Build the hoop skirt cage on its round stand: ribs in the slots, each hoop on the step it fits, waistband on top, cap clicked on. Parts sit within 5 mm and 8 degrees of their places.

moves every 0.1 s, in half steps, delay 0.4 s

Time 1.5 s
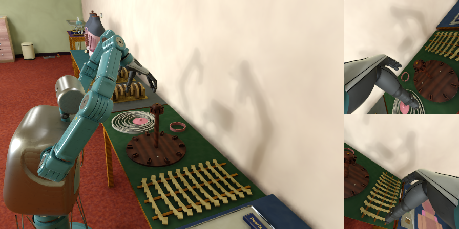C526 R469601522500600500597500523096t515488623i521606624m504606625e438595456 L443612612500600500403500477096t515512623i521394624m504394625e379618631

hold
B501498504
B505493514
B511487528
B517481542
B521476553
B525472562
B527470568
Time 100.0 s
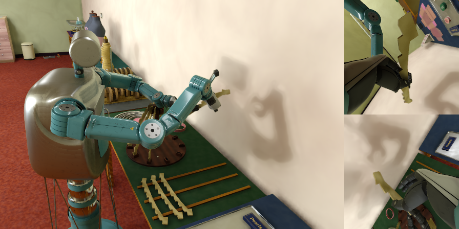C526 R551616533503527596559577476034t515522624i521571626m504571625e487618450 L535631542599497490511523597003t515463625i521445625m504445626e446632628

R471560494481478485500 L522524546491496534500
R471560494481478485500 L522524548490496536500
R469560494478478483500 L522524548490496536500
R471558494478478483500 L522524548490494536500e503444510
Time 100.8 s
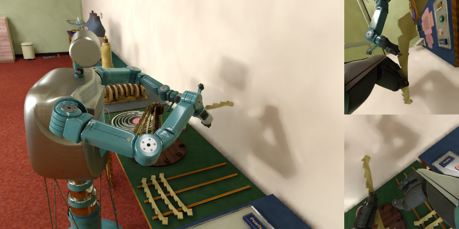C526 R538640528485554583581555478032t515523624i521570626m504570625e484628440 L542641558592538493493536593003t515463625i521445625m504445626e445618633

R470560496481478485500 L492526557492494536500
R469558494481478485500 L474524562492492536500e477464515
R469560494479478485500 L462526563492492536500e468476520
R467562495479478485500 L457528567494492535500e464484521
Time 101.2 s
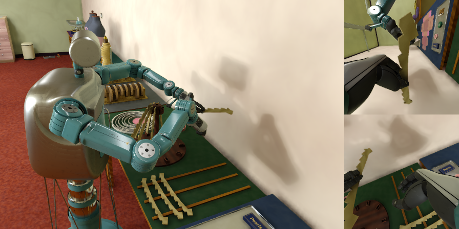C526 R532654527480568571589543485032t515523624i521570626m504570625e482632436 L545647569580559492480539590003t515463625i521445625m504445626e445609634

R468560497481478485500 L457528567494492535500e466492518
R468560497481478485500e488522495 L457526567494492537500e468496518
R467560495481478485500 L457528565492492538500
R467564495479480485500 L459530566492492536500
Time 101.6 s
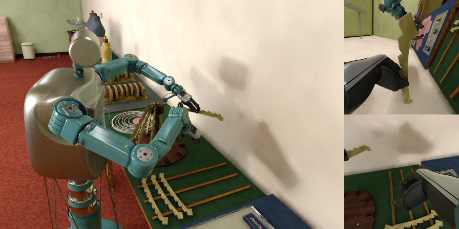C526 R525667525478580556595530495032t515523624i521570626m504570625e480635434 L537653583562578492465537586003t515463625i521445625m504445626e439604638

R470558496480480483500 L459526566494494535500
R468560497481478485500 L457528567494494535500
R467562495479478485500 L457528567494492535500
R467562495479478485500 L459530566492492536500
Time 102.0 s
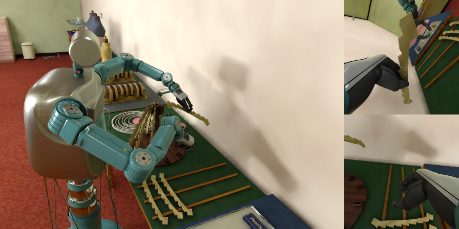C526 R518680523480589540598519507032t515523624i521570626m504570625e478639433 L527660597540591490451531581003t515463625i521445625m504445626e432604641

R467562495481478485500 L459530566492492536500
R468562497481478485500 L459530566494492535500
R468562497481480485500 L460530564494494535500
R468562497481480485500 L464532556494494531500
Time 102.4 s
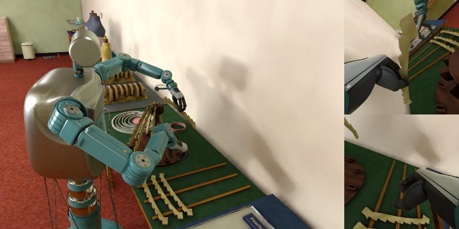C526 R511694522486596523597510521032t515523624i521570626m504570625e476643434 L517666611516598486440521577003t515463625i521445625m504445626e429605643

R470562496481480487500 L473532543497496524500
R476560497486486489500 L483534526498498515500
R485558498491490492500 L493536510e507526496
R493552498e505500515 L499534504501500502500
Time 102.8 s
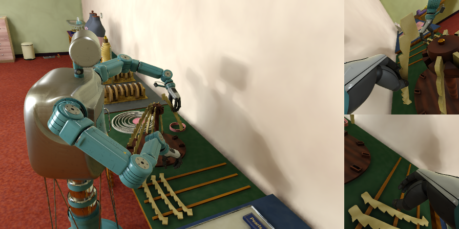C526 R505707520495600508594502535032t515523624i521570626m504570625e474647436 L507673624492598481432509573003t515463625i521445625m504445626e430607642

R498546499e518480520 L501532502
R502530499e517480516 L502520499
R500516500e509490510 L499512498
hold
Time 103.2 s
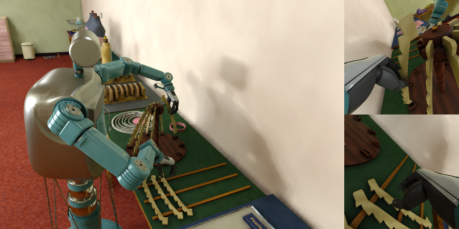C526 R501720519500600500591500542032t515523624i521570626m504570625e473650439 L504680628485597480431505572003t515463625i521445625m504445626e433612641

R500500500
hold
hold
R500502500
